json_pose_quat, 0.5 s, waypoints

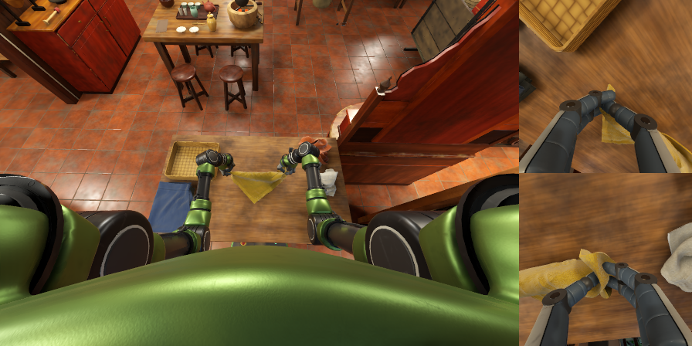R 503 -151 918, 0 0 -100, -9 -100 0, 0, tips 0 -12 144, 12 3 146, -12 6 146. L 503 174 917, 0 -1 -100, 64 -76 0, 0, tips 0 -1 143, 12 5 143, -12 -6 147. Base. Head 0 66. Camera 93 0 1811, 41 0 -91, 0 -100 0
{"right": {"position": [0.503, -0.151, 0.918], "rotation": [0.002, 0.999, -0.047, -0.001], "gripper": 0.000, "thumb": [0.000, -0.012, 0.144], "index": [0.012, 0.003, 0.146], "middle": [-0.012, 0.006, 0.146]}, "left": {"position": [0.503, 0.174, 0.917], "rotation": [0.002, 0.939, 0.343, -0.003], "gripper": 0.000, "thumb": [0.000, -0.001, 0.143], "index": [0.012, 0.005, 0.143], "middle": [-0.012, -0.006, 0.147]}, "base": [0.000, 0.000, 0.000], "head": [0.000, 1.149]}

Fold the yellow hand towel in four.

{"right": {"position": [0.565, -0.151, 0.863], "rotation": [0.001, 0.999, -0.046, 0.002], "thumb": [0.000, 0.019, 0.125], "index": [0.012, -0.021, 0.131], "middle": [-0.012, -0.019, 0.132]}, "left": {"position": [0.565, 0.174, 0.864], "rotation": [0.003, 0.939, 0.343, -0.001], "gripper": 0.001, "thumb": [0.000, -0.028, 0.123], "index": [0.012, 0.022, 0.132], "middle": [-0.012, 0.024, 0.130]}, "head": [0.002, 1.149]}
